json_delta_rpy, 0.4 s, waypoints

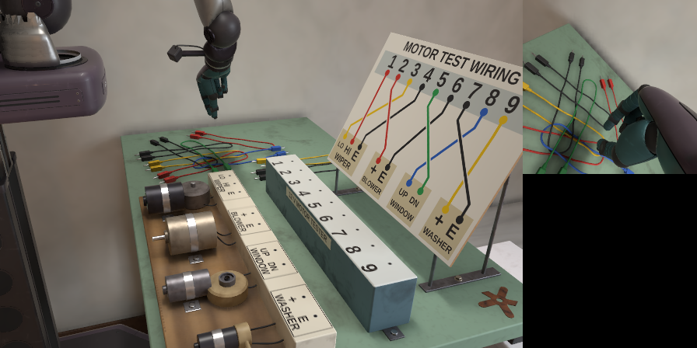R 397 143 138, 10 -2 -100, -9 100 -3, 5, tips 15 32 125, 16 61 126, 6 44 75, -10 40 67, -21 39 60. Base. Camera 148 -930 489, 30 85 -43, 94 -33 0

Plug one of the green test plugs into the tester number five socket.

{"arm": {"position": {"x": -35.7, "y": 22.4, "z": -4.5}, "rotation": {"roll": 1.4, "pitch": 5.5, "yaw": 6.7}, "thumb": {"thumb_x": 0.0, "thumb_y": 0.1, "thumb_z": 0.0}, "index": {"index_x": -0.2, "index_y": 0.1, "index_z": 0.2}, "middle": {"middle_x": -0.1, "middle_y": -0.1, "middle_z": -0.6}, "ring": {"ring_x": -0.1, "ring_y": 0.0, "ring_z": 0.0}, "little": {"little_x": 0.3, "little_y": 0.0, "little_z": 0.1}}, "base": {"forward": -0.1, "left": -0.1, "turn_left": 0.0}}
